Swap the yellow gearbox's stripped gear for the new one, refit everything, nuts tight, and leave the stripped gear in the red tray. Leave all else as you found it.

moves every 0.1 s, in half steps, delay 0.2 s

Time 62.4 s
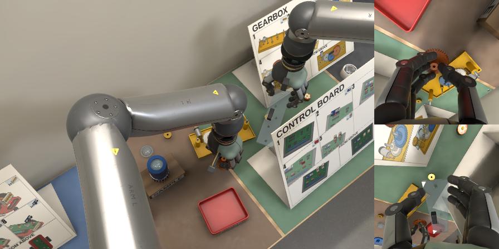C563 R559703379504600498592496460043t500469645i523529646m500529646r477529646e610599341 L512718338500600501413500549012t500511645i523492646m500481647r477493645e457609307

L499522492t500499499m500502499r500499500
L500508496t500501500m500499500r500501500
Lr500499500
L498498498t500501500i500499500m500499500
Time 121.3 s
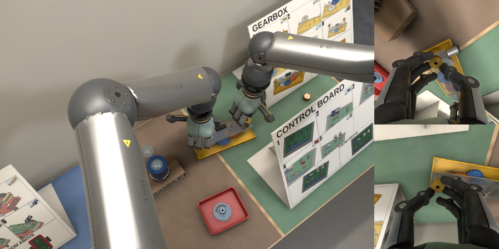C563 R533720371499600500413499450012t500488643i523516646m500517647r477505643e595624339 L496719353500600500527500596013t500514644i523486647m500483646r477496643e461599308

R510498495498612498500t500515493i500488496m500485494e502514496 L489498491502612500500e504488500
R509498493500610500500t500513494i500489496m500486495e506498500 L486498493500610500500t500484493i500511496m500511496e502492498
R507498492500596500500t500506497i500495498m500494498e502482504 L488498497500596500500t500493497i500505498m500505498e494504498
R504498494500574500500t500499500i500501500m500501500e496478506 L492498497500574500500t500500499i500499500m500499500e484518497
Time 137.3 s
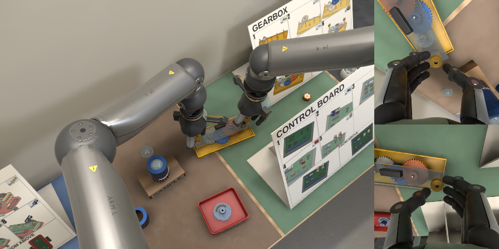C563 R535720367500600500582500557024t500479645i523520646m500521646r477521646e590603341 L491719355500600500481500402024t500521644i523479646m500479646r477479646e449620302

R500500498t500505500i500493500m500493500r500494500 L502498498t500493500i500508500m500507500r500507500
Rt500505500i500495500m500490500r500490500 Lt500491500i500506499m500510500r500510500
Rt500505500i500495500m500501500r500496500 Lt500496500i500505500m500499500r500504500
Rt500505500i500495500m500502500r500496500 L500500498t500501500i500505500m500498500r500505500
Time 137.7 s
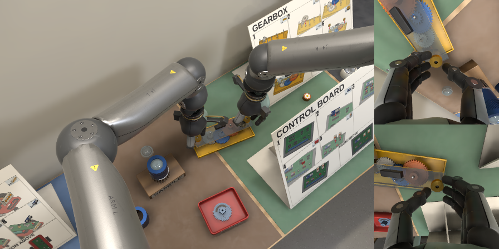C563 R535720368500600500582500557020t500481645i523517647m500518647r477518646e590603341 L491718355499600500481500402019t500519645i523483647m500482647r477483646e449619302

R498500498t500504498i500498499m500496498r500500499 L500502498t500496498i500503499m500504498r500501499
R498504498500514500500t500511495i500494497m500490497r500496498 L500504498500514500500t500488495i500506497m500509497r500504498
R498504496500534500500i500494497m500489497 L500504500500534500500i500505498m500509498
R494502496500560500500t500511495i500493498m500489497r500496499 L502502504500560500500t500487495i500506498m500508498r500504499
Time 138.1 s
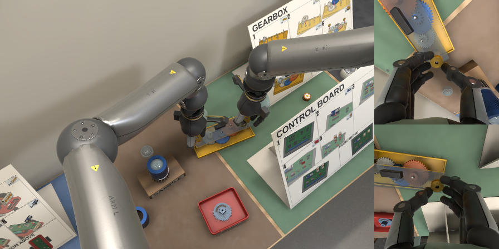C563 R534720368500600500583500556017t500484645i523515647m500518647r477513646e589603341 L491719355500600500479500402017t500517645i523486647m500483646r477488646e449620302

R492502497500584500500t500512495i500493498m500488497r500496499 L504502506500584500500t500486495i500507498m500510498r500504499
R492500499500596500500t500514494i500491497m500487496r500496499 L506502506502598500500t500484494i500508497m500511497r500504499e517478511
R492500501500602500500t500515493i500490496m500486495r500496498 L508502507500602500500t500483492i500509496m500512496r500504498
R494502502500602500500t500516492i500489496m500485495 L508500505500602500500t500482491i500510496
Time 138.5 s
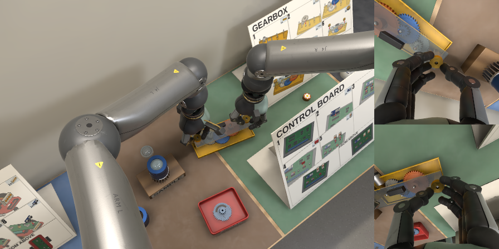C563 R533721367500600500600500508014t500486644i523515646m500517647r477509644e590607341 L491719356499600500434499425014t500515644i523486646m500483647r477492644e451617303

R494500504500602502500 L510500503500602500500e523474512
R496500506498602502500r500499500 L510500501500602500500t500483492e525472512
R498500506498602500500 L512500499500602500500e525474510
R500500506500588500500 L510500497500590500500e521480510
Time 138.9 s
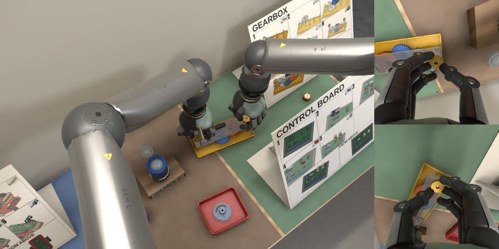C563 R531721368500600500577500436013t500486643i523514646m500517647r477506643e592614340 L493719357499600500400499491013t500514644i523486646m500483647r477495643e454611305

R502500504500566500500 L506500496500568500500e517484509
R502500502500558500500 L506500496500558500500
R502500502500558500500 L506500494500558500500
R502500504500558500500t500513494i500491496m500487495r500501500 L504500494500558500500t500485494i500509497r500499501
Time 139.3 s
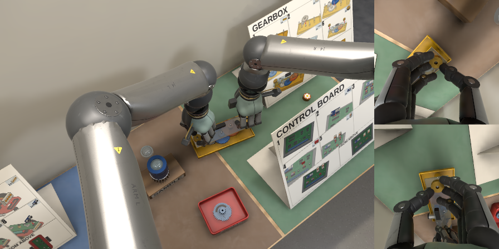C563 R531721370500600500527500404013t500486643i523514646m500517647r477505643e592619340 L494719357499600500413500549013t500514644i523486646m500483647r477495643e458606307

R504500502500556500500t500515493i500490496m500485494r500499500e492510497 L504500494500556500500t500483492i500510496m500513495r500501500e504504500
R504500502502552500500 L505500492500554500500
R502500502502548500500r500499500 L502502494500548500500
R504498502500544500500t500513494i500491497m500486495r500501500 L502500494500542500500e502506502
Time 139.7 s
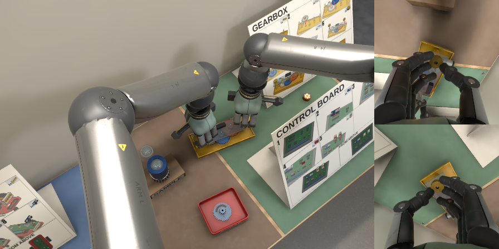C563 R531721371500600500485500401013t500486643i523514646m500517647r477505643e592622339 L495719356499600500442500581013t500514644i523486646m500483647r477495643e459604307

R504498500500538500500t500515493i500490497r500501500 L500500494500536500500
R502500500500524500500 L500500496500524500500
Rm500485494 L500500496502510500500
Ri500490496
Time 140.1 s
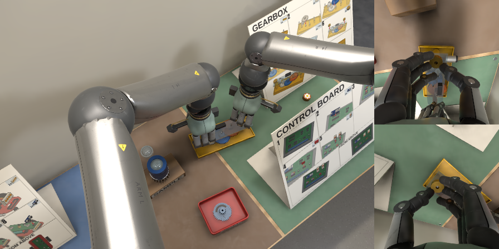C563 R531721371500600500456500410013t500486643i523514646m500517647r477505643e592624339 L496719356500600499469500595013t500514644i523486646m500483646r477496643e459604307

L498500496500500500500
R500498498502502500500
hold
hold
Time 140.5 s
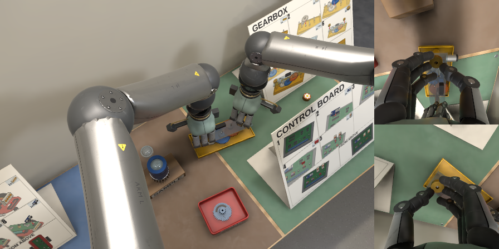C563 R531721371500600500454500411013t500486643i523514646m500517647r477505643e592624339 L496719356500600500471500596013t500514644i523486646m500484646r477496643e459603307

L498500496500500500500
R502500500500510500500e492494499 L498502496500510500500
R502500500500520500500e490488501 L498502496500520500500
R502500500500528500500 L498502494500528500500e498512500
R502500500500534500500 L500502494502532500500
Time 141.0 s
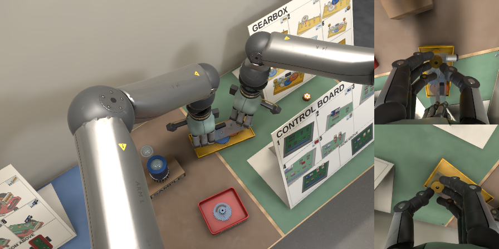C563 R531721371500600500451500413013t500487643i523514646m500517647r477505643e592624339 L496719356500600500474500597013t500514644i523486646m500484646r477496643e459603308

R504500500500536500500 L498502494500534500500e498508502
R504500500502534500500 L498502494500532500500
R504500500502530500500 L498502494500528500500
R504500500500524500500t500513494i500487495r500499500e494498500 L498502494500524500500
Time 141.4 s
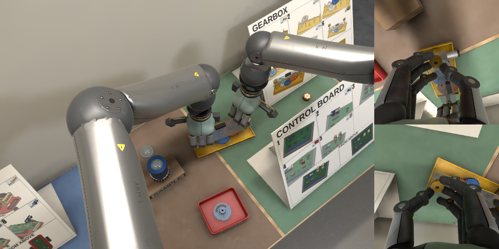C563 R532721372500600500435500424012t500487643i523514646m500517646r477505643e593624339 L496719355500600500494500600013t500514644i523486646m500484646r477496643e459604307

R504498498500514500500 L498502494500514500500
R502498498 L496502496
hold
hold
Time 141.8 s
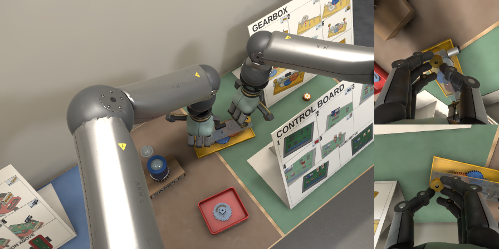C563 R532721372499600500421500439009t500488643i523516646m500514646r477505643e593624339 L496719355500600500514500599012t500514644i523486646m500485646r477496643e459603307

R504498498500506498500t500516493i500484494m500487495r500498499 L496500498500504500500t500480490i500514495m500513495r500501499
R504498498500512498500t500520490i500481493m500484494r500496498 L496502496502510500500t500475486i500517493m500516493r500504497
R504498500500518498500t500521489i500481492m500484493 L494502496502516500500t500474486m500517494r500505498e494506500
R504498500500522500500t500520489e496496500 L494500496500520500500i500518492m500516494e494514498
